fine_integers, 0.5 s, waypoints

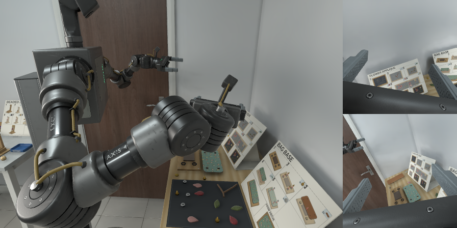R 501 -400 539, 49 87 -7, 86 -50 -12, 110. L 546 281 576, 88 -48 -7, -47 -80 -38, 110. Base. Camera 257 -917 714, 18 92 -34, 98 -20 -2
50092,-39969,53865,-16690,-8387,-14469,11000,54617,28146,57631,20273,-9673,20913,11000,0,0,0

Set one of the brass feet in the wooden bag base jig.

50104,-39946,53852,-16689,-8388,-14467,11000,55829,27840,54545,20309,-3855,19373,11000,0,0,0
